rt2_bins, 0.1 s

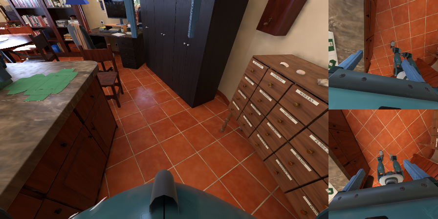R 417 2 456, 0 0 -100, 0 -100 0, 110. L 363 419 382, 0 0 -100, 0 -100 0, 110. Base. Head 0 43. Camera 112 0 511, 73 0 -68, 0 -100 0

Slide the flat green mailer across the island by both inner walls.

0 128 128 128 128 128 128 0 128 128 128 128 128 128 0 153 126 130 128 128
